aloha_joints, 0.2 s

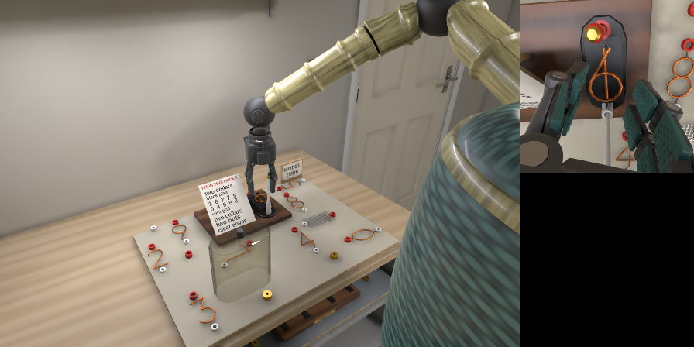R joints 118 8 49 93 -58 -57 74, 736 97 111, -1 0 -100, -15 -99 0, 50. Torso joints 677. Base. Camera -105 398 648, 82 -29 -49, -34 -94 -2
[2.067, 0.134, 0.862, 1.631, -1.009, -0.988, 1.284, 0.45, 0.677, 0.000, 0.000, 0.000]

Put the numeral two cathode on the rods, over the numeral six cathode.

[2.113, 0.152, 0.896, 1.630, -0.973, -1.045, 1.267, 0.45, 0.676, 0.000, 0.000, 0.000]
